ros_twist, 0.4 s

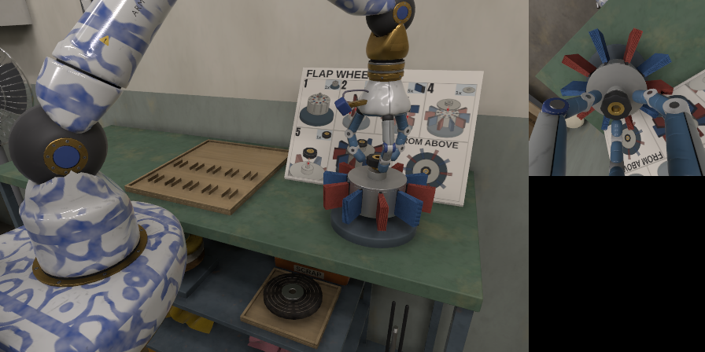R 441 -347 145, 1 -2 -100, 92 40 0, 51, tips 0 -33 146, 29 17 146, -30 17 146. Base. Camera -208 -443 411, 80 42 -43, 45 -89 -5

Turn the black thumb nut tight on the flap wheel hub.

twist: {linear: {x: 0.001, y: 0.000, z: 0.002}, angular: {x: -0.01, y: 0.04, z: 2.08}}
gripper: {position: 0.044}
thumb: {thumb_x: 0.000, thumb_y: 0.010, thumb_z: 0.000}
index: {index_x: -0.007, index_y: -0.007, index_z: 0.001}
middle: {middle_x: 0.010, middle_y: -0.005, middle_z: 0.001}
cmd_vel: {linear: {x: 0.000, y: 0.000}, angular: {z: 0.000}}
